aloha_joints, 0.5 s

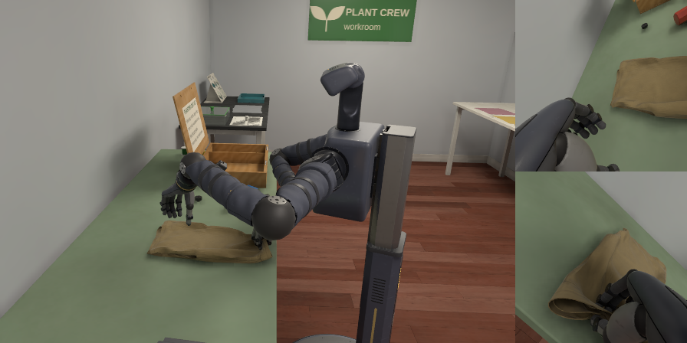R joints 68 8 -113 127 16 -89 98, 301 79 832, 6 3 -100, 86 50 7, 2, tips 16 41 122, 21 59 126, 4 58 125, -13 53 122, -27 55 109. L joints 63 92 -55 119 95 -60 0, 449 366 1042, 0 0 -100, -88 47 0, 51, tips 15 -14 125, 21 -80 126, 4 -80 125, -12 -81 122, -28 -83 110. Torso joints 691. Base. Camera -210 1307 1588, 38 -86 -33, -91 -41 2
[1.101, 1.599, -0.958, 2.080, 1.650, -1.041, 0.001, 0.53, 0.015, -0.014, 0.125, 0.021, -0.080, 0.126, 0.004, -0.080, 0.125, -0.012, -0.081, 0.122, -0.028, -0.083, 0.110, 1.181, 0.141, -1.967, 2.223, 0.279, -1.561, 1.704, 0.02, 0.016, 0.041, 0.122, 0.021, 0.059, 0.126, 0.004, 0.058, 0.125, -0.013, 0.053, 0.122, -0.027, 0.055, 0.109, 0.691, 0.000, 0.000, 0.000]

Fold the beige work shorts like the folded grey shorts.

[1.100, 1.600, -0.960, 2.081, 1.649, -1.037, 0.002, 0.54, 0.015, -0.014, 0.125, 0.021, -0.079, 0.126, 0.004, -0.080, 0.125, -0.012, -0.081, 0.122, -0.028, -0.083, 0.110, 1.264, 0.136, -1.851, 2.264, 0.421, -1.596, 1.662, 0.00, 0.017, 0.060, 0.114, 0.020, 0.043, 0.120, 0.005, 0.049, 0.122, -0.013, 0.051, 0.121, -0.027, 0.053, 0.109, 0.692, 0.000, 0.000, 0.000]
